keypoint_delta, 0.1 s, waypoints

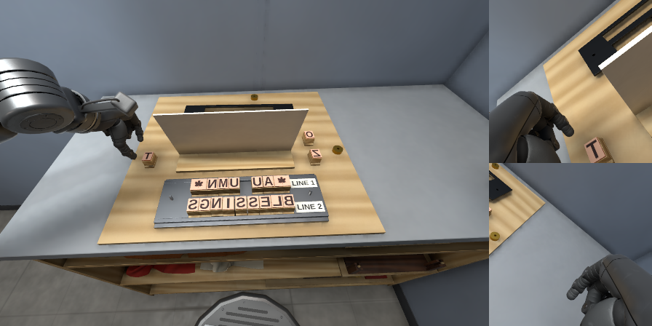R 436 165 191, 0 100 0, -5 0 100, 25, tips 15 19 124, 15 75 125, 6 43 74, -10 40 66, -22 39 60. L -262 332 329, 0 100 1, 4 1 -100, 25, tips 15 -19 124, 15 -75 125, 7 -43 74, -10 -40 66, -22 -39 59. Base. Head 7 42. Camera 1272, -1 77 63, 100 2 0

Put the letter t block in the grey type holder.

R500500500501500495500500504t501499500m500500500r500500499l501501499 L506520503500500495501500504t500500500m500500499r500500499l500500500 B500499500 E499500
